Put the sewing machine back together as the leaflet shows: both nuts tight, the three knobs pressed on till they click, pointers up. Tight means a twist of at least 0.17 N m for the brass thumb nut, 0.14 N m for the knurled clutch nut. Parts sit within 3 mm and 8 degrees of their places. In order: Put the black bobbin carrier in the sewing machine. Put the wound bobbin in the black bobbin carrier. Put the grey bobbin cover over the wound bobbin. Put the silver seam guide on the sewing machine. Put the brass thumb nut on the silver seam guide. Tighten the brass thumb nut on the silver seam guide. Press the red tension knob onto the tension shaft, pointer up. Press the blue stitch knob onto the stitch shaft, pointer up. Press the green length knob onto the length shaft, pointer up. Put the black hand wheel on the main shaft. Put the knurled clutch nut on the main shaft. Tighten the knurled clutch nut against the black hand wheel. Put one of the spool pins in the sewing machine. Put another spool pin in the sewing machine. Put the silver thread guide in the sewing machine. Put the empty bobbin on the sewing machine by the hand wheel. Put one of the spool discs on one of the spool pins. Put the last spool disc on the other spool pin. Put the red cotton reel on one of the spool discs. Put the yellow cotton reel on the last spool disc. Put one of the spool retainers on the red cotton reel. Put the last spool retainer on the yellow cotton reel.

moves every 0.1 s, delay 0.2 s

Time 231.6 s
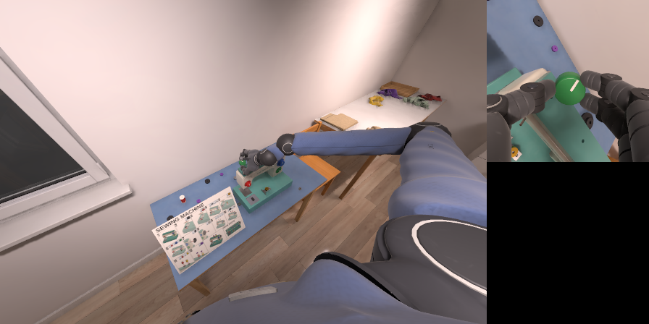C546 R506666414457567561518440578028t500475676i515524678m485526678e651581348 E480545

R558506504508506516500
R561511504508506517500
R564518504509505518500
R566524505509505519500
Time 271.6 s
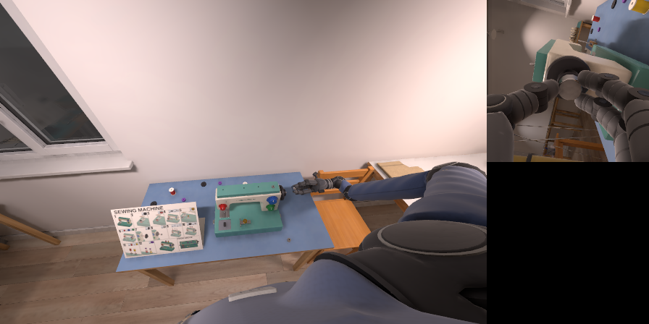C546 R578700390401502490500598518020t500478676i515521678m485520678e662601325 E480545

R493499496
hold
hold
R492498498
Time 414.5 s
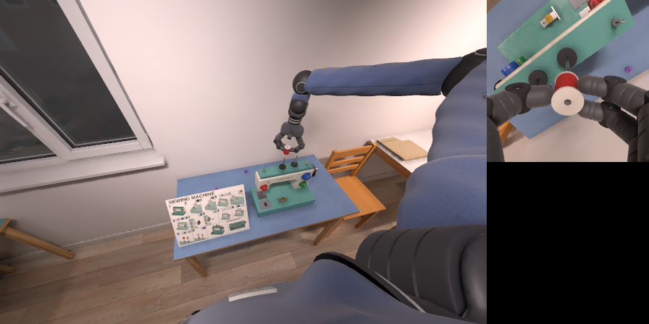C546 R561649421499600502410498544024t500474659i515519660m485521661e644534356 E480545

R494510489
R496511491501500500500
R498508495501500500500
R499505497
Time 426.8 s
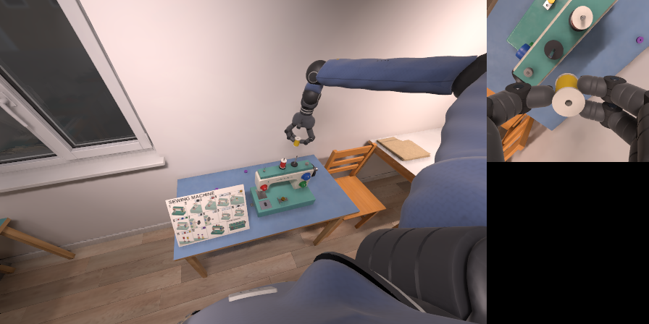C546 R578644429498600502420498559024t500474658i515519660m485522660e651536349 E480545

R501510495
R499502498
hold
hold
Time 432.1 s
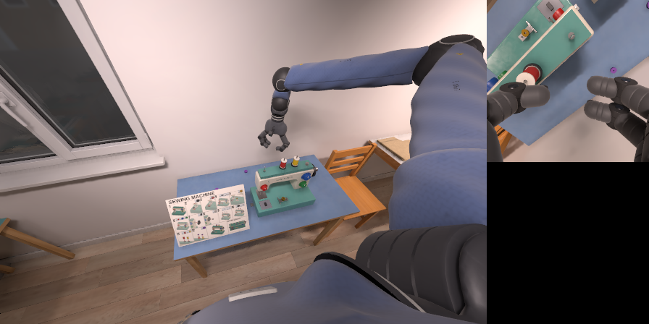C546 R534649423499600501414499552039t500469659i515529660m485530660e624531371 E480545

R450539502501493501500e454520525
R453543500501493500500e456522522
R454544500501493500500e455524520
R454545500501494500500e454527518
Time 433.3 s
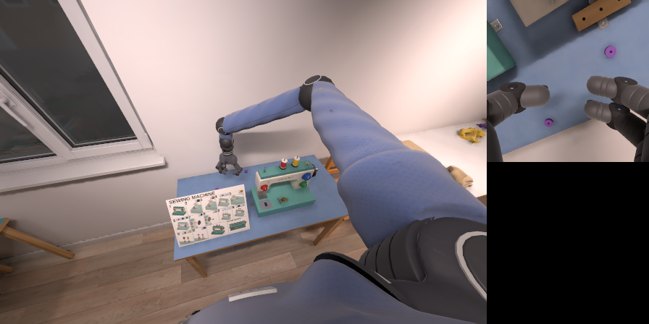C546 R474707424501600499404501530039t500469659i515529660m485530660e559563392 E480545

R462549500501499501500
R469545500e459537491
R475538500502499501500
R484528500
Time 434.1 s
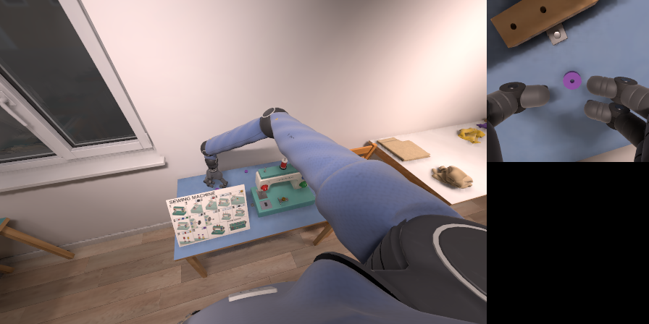C546 R453739424501600500404501527039t500469659i515529660m485530660e532587386 E480545

hold
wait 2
R500499500
hold
hold
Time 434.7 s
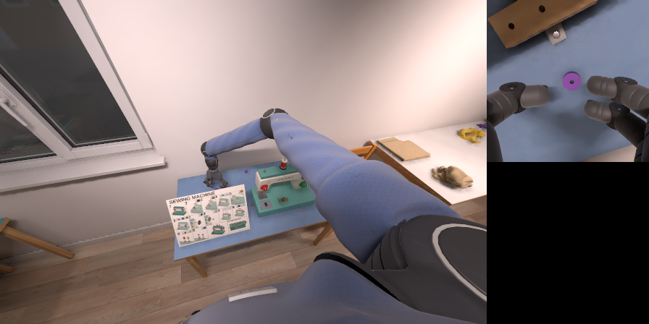C546 R454739424500600500404500527039t500469659i515529660m485530660e532587386 E480545

hold
R498510500
R496521500
R496524499
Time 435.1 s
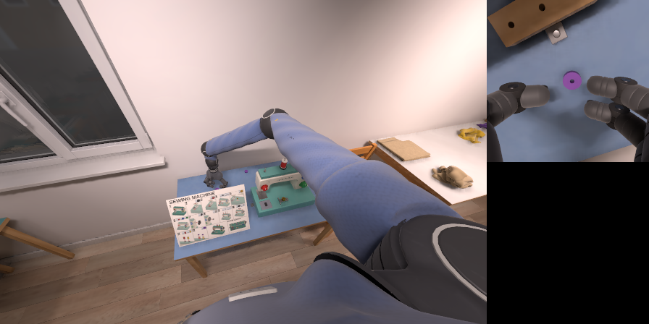C546 R453741425500600500404500527039t500469659i515529660m485530660e531588386 E480545

R498519500
R499513499e489512495
R500508498
R500502499
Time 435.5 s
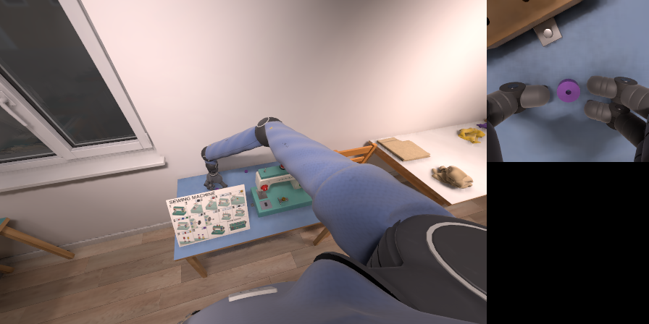C546 R453750425500600500404501527039t500469659i515529660m485530660e527595383 E480545

hold
hold
hold
R500500499
R500501499
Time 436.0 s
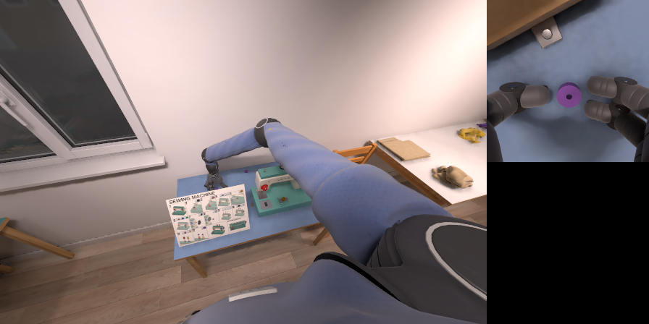C546 R453751425500600500404500527038t500469659i515529660m485530660e526595383 E480545

R500501499
hold
Ri500501501
hold
Rt500504500i500497501m500496501
R500500500t500505500i500496500
R501499500i500495500m500495500
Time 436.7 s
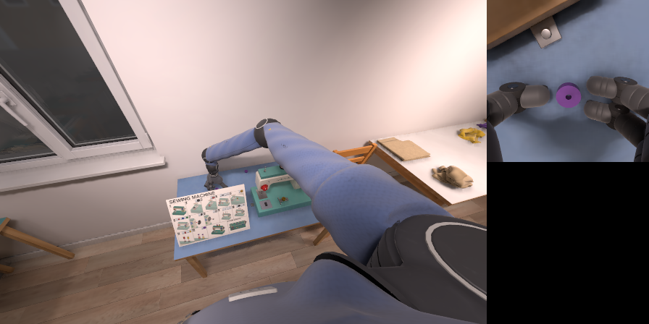C546 R452751425500600500404500527038t500469658i515529660m485529660e526596383 E480545

R501499499t500503500i500495500m500495500
Rt500502500i500496500m500495500
Rt500502500i500496500m500496500
Rt500503500i500496500m500495500
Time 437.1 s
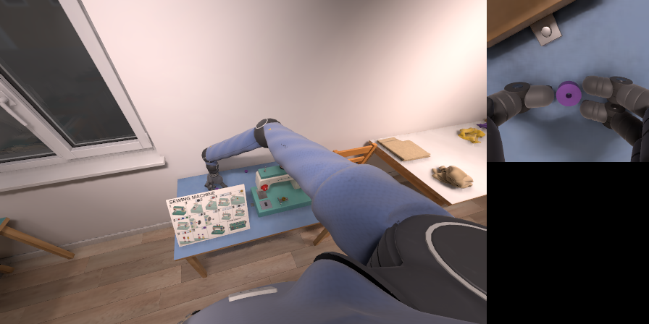C546 R453751426500600500404500527027t500474658i515523660m485524660e526596383 E480545

Rt500504500i500496500m500496500
Rt500504500i500496500m500496500
Rt500499500i500496500m500495500
Rt500500499i500499500m500499500
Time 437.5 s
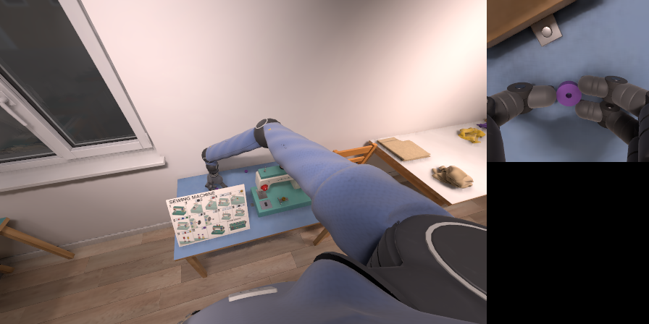C546 R453751426500600500404500527020t500477659i515519660m485519660e526596383 E480545

Rt500502498i500499499m500499499
Rt500506497i500498498m500498498
R500497499
R500496499t500506499i500496499m500496499
R499494499
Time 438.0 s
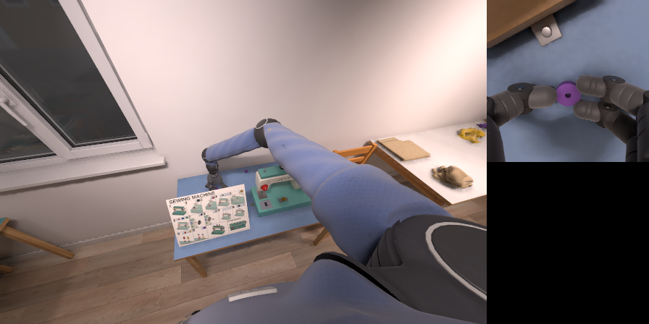C546 R453751425500600500404500527018t500478657i515518659m485517659e526596383 E480545

R499492499i500495498
R500490499m500495498
R500489499
R500489499
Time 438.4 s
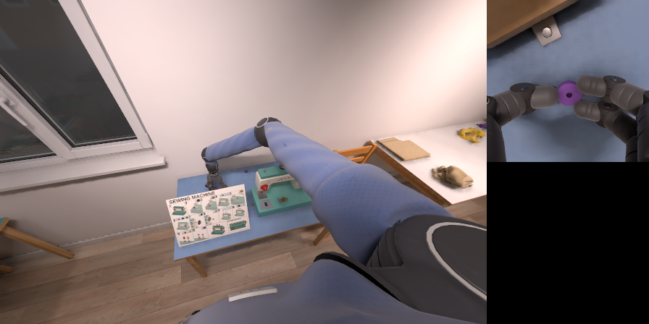C546 R452749425500600500404500527017t500479658i515519660m485518660e527594384 E480545

R500490499
R500493499
hold
hold
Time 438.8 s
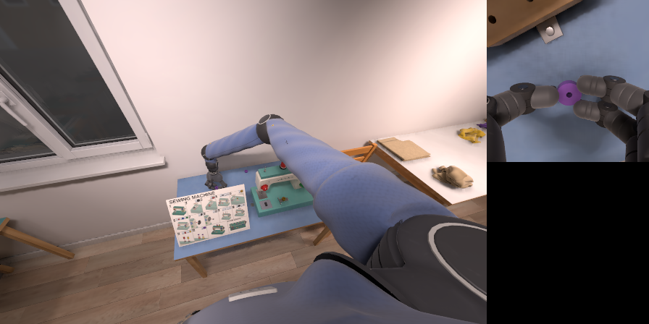C546 R453745426500600500404500527017t500479658i515519660m485517660e529592385 E480545

hold
R501488498
R505477498e508485505
R511464499e516475509
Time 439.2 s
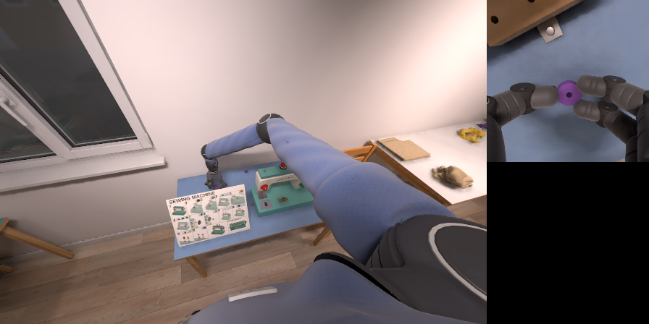C546 R453743425500600500404500527017t500479658i515519660m485517660e530590385 E480545

R518457499e525471510
R525450499e534465510
R531446498
R534444498499501500500
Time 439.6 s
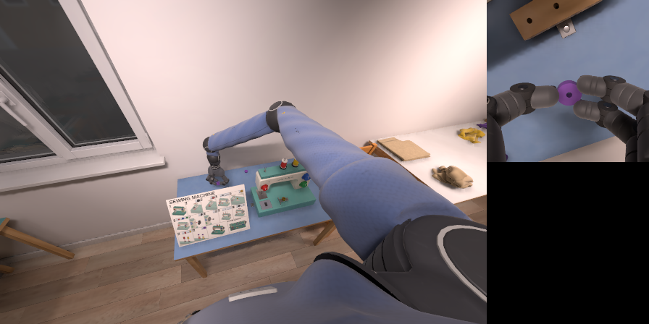C546 R460726425500600501404500527017t500479658i515519660m485517660e542577390 E480545

R536445499e542463504
R538446500499502499500
R540447499499502499500
R541449499499502500500
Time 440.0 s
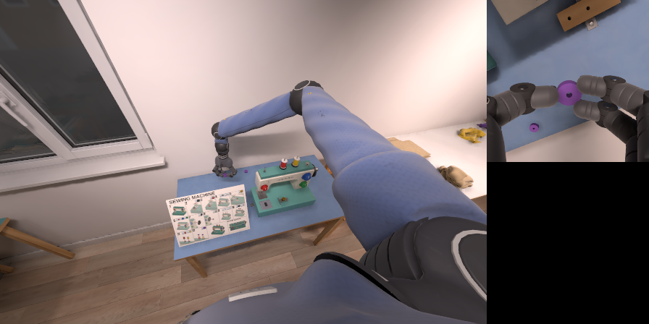C546 R475703425499600501404499528017t500479658i515519660m485517660e562560392 E480545

R543450499499503500500e547469493
R544451500499503500500e546469490
R544451499499504500500e544473488
R544451498499505500500e547476485
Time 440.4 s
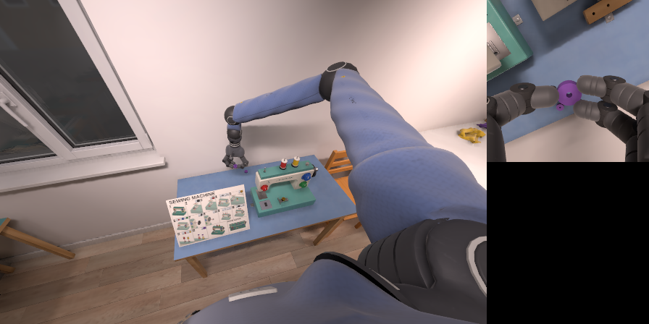C546 R493682425498600502405498532017t500479658i515519660m485517660e584545388 E480545

R545450498500505500500e546477483
R550460495499505500500e548482480
R555467494499504500500t500503499i500494497m500495497
R560475493499503499500
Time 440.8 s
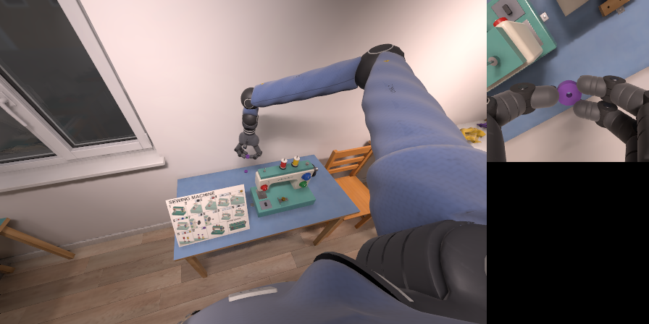C546 R513662424497600502408496539017t500479658i515519660m485517660e606535380 E480545

R563482493499503499500
R564487493e550499470
R562491494500502500500e547502469
R554495494e538505473
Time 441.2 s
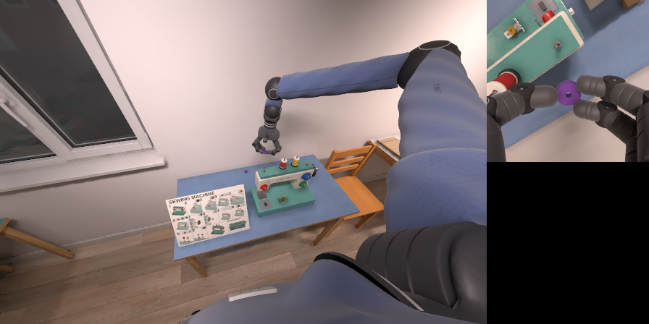C546 R539654422497600502409496542017t500478658i515518660m485517660e629533368 E480545

R545501494499501499500
R530506496
R517509498500501499500
R507505499
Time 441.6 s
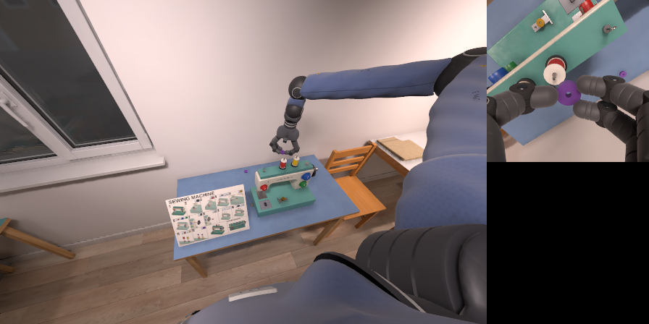C546 R558655420496600501410496544017t500478658i515518660m485517660e642536358 E480545

hold
R499498498
hold
hold
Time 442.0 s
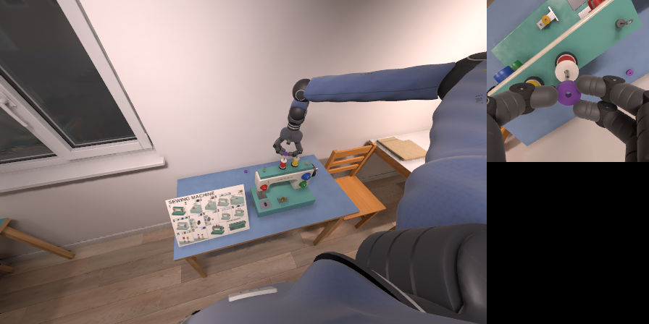C546 R560657420497600502410497544017t500478658i515518660m485517660e644536357 E480545

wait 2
R498498498
hold
R499498498
hold
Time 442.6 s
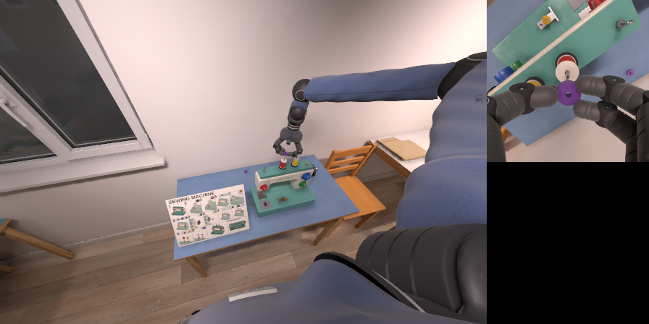C546 R560657420497600502410497544017t500478658i515518660m485517660e644536357 E480545

hold
R498503495
R498507492501500500500
R498509492
R499508495
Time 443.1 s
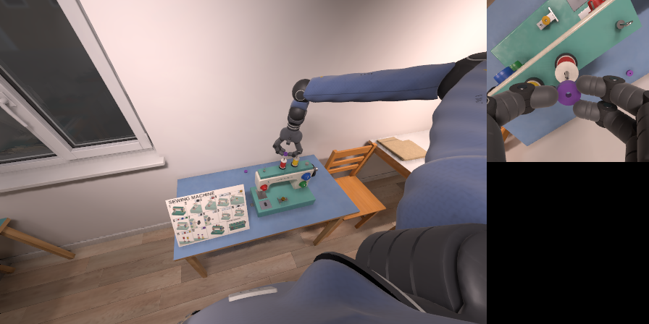C546 R560658419497600502410497544017t500478658i515518660m485517660e644537357 E480545

R499505498
R499502499
R499502499
R499503498
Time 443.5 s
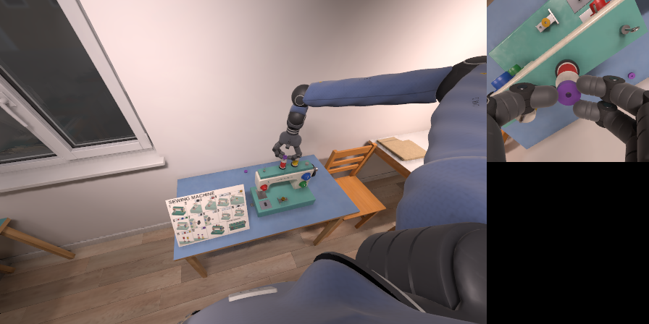C546 R560661418497600502410496544017t500478658i515518660m485517660e644539357 E480545

R499503498
R499502498
Ri500494496m500496498
R500499499
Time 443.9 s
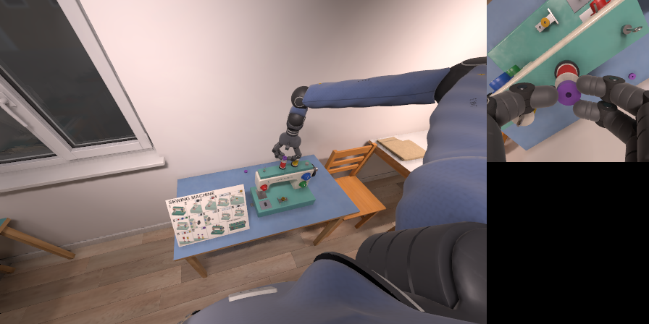C546 R560663418497600502410496544017t500478658i515518660m485517660e644540357 E480545

hold
hold
R499505498
R499511498e497504503
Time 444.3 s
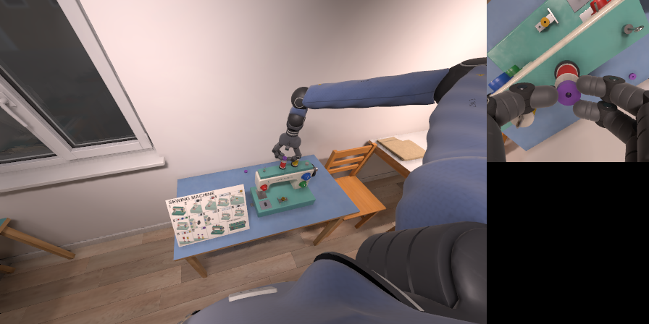C546 R560664418497600502410496544017t500478658i515518660m485517660e644540357 E480545

R499508499e500503501
R499501499501500501500e501501499
Re501502499
hold
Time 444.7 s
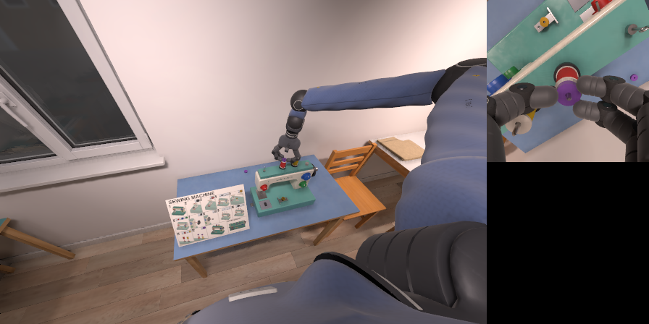C546 R560667418497600502410496544017t500478658i515518659m485517660e643540358 E480545

Rt500503500i500495498m500497499
Rt500501500i500498499m500499500
R499499499t500499500i500501500m500501500
Rt500498500i500502500m500502500
R500498498t500496500i500504500m500504500
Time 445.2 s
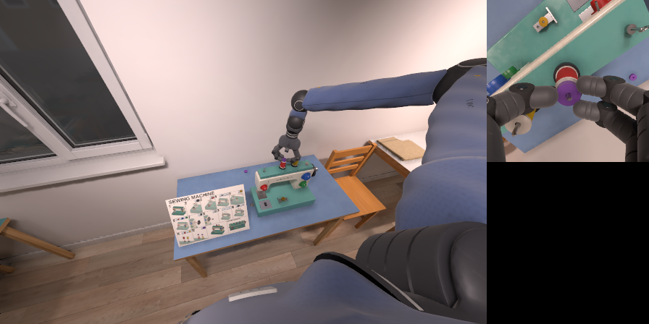C546 R560666418496600503410495544018t500477658i515518660m485517660e644540358 E480545

R500491498t500495501i500505500m500505500
R500482498t500493501i500507500m500509500
R500474497t500497500m500507500
R500470497t500499500m500504500
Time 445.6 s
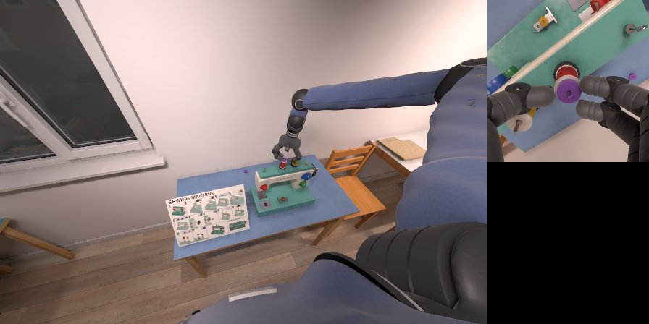C546 R560663418496600503410495544029t500472658i515524660m485523660e645539356 E480545

R499472498
R500477498e500490498
R500487499e498492500
R499494499e497499502
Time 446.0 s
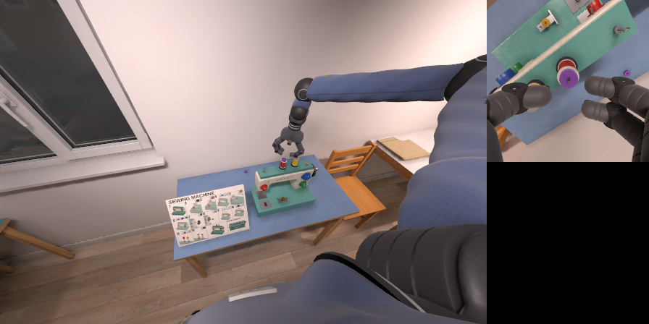C546 R560652418496600503410495544033t500471658i515527660m485527660e646535354 E480545

Re498504502
hold
hold
hold
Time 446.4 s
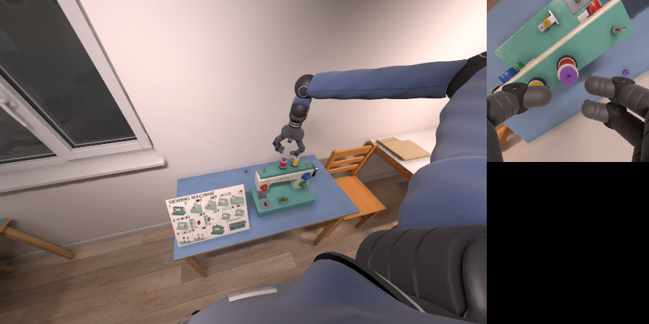C546 R560651418496600503410496544033t500471658i515527660m485527660e646535354 E480545

hold
R497488500500499500500t500498500i500503500m500503500
R493478504500498500500
R482476514500496500500i500502500
R472483523500494499500e470487523
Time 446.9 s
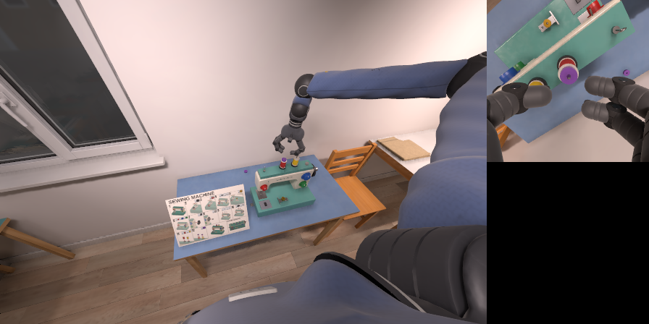C546 R559648418496600503410495543035t500470658i515528660m485528660e645533354 E480545

R464497530500490499500e459488530
R461513533501487499500
R462531532501485499500
R465543530501486499500
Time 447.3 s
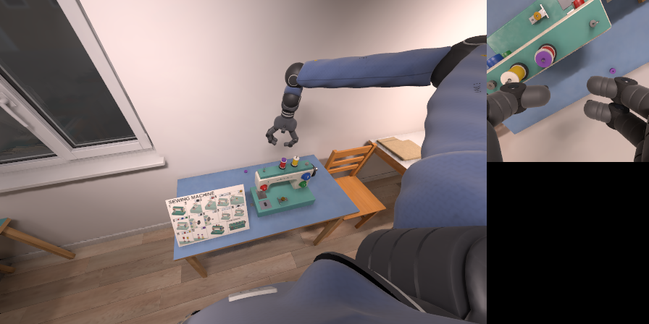C546 R547644430497600502405496532038t500469658i515529660m485530660e629529367 E480545

R468552528502488499500e454522529
R470555526502490499500e455526526
R471556524502491500500e456530523
R472557523502492500500e454534521
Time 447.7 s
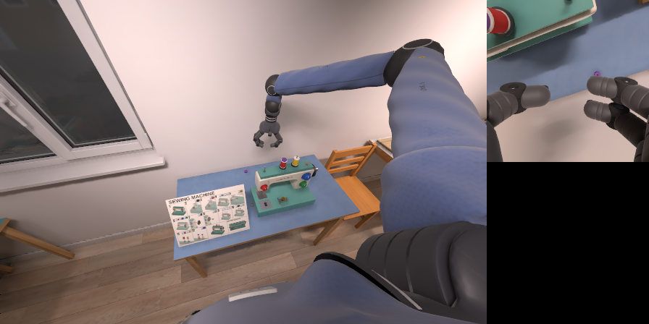C546 R533664443498600501401498513038t500469658i515529660m485530660e608537379 E480545

R474558523502493500500e456538518
R474560522502494500500
R476561521502495500500e452544513
R478561520502495500500e451544509
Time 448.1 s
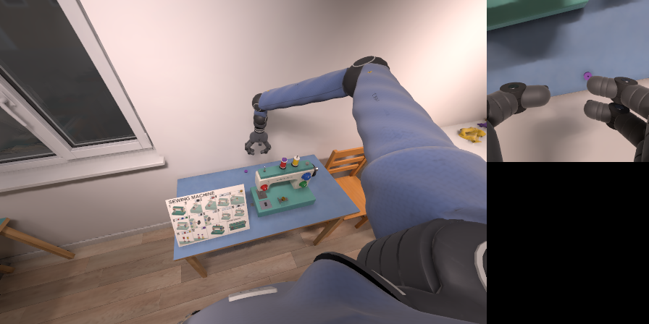C546 R521689454499600501400499502038t500469658i515529660m485530660e588551387 E480545

R480562520503496500500e451549506
R481562518502497500500e452556500
R484557515502497500500e458559495
R488549511e463555493
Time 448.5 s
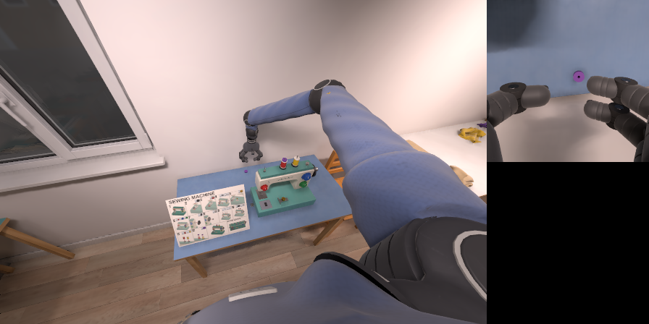C546 R512716463500600502400500495038t500469658i515529660m485530660e567571390 E480545

R495537507e471542493
R498525503502500500500e478529494
R500512500
hold
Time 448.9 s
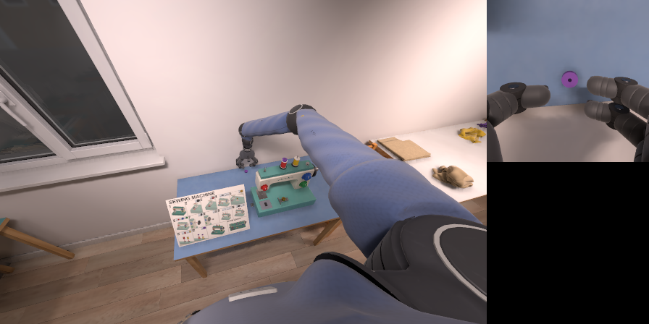C546 R508736468500600502400500493038t500469658i515529660m485530660e555587388 E480545

hold
hold
R500499499
hold
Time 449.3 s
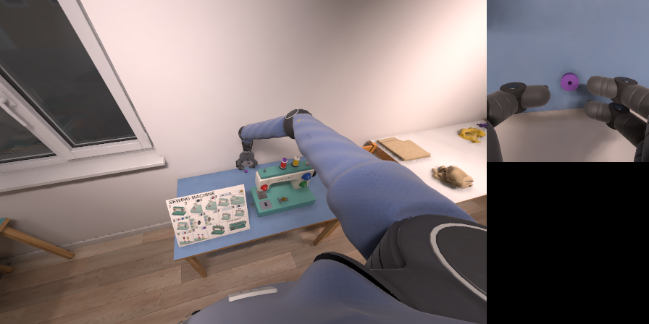C546 R508738468500600503400500493038t500469658i515529660m485530660e555588388 E480545

R499505500
R498515502
R497523502
R498523501
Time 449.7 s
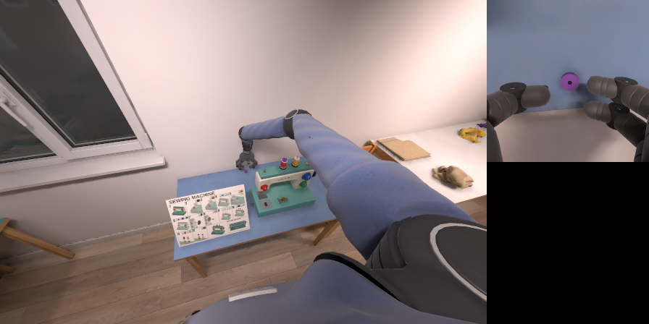C546 R507740469499600503400500493038t500469658i515529660m485530660e551592387 E480545

R499517500
R500511499
R500505498
R501501497
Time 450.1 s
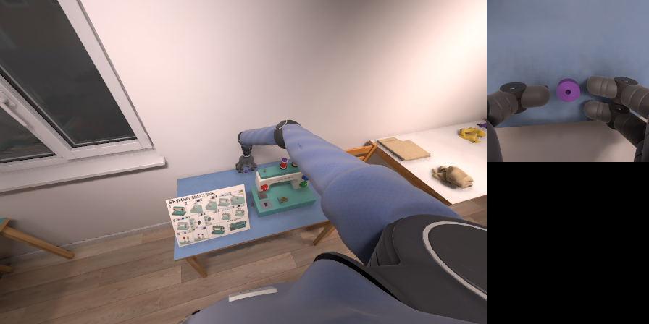C546 R507750470500600503400500493038t500469658i515529660m485530660e545600384 E480545

hold
hold
Ri500500501
R500499498
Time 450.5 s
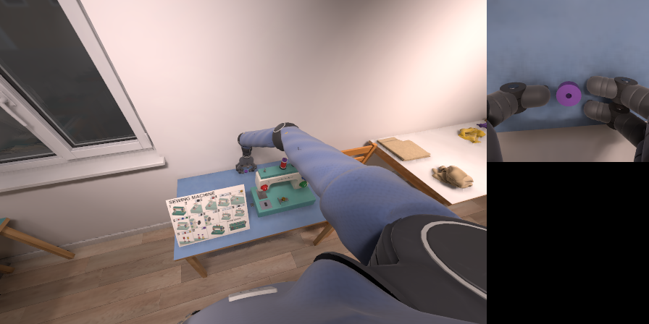C546 R507751470500600503400500493038t500469658i515529659m485530660e545601384 E480545

R500500498i500501501
R500501498
hold
hold
Rt500505500i500496501m500495500
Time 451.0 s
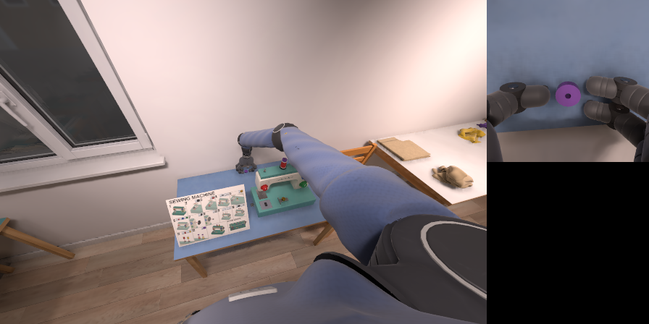C546 R507751470499600503400500493038t500469658i515529659m485530660e544601384 E480545

R501500498
hold
Rt500503500i500496501m500495500
Ri500496501
Ri500496501m500495501
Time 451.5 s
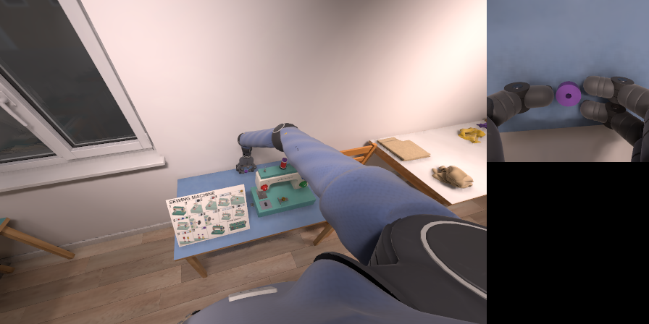C546 R507751470499600503400500493029t500474658i515525659m485525660e544601384 E480545

Rt500503501i500496501m500495501
Rt500503501i500496501m500495500
Rt500504500i500496501m500495500
Rt500499500i500496501m500500499
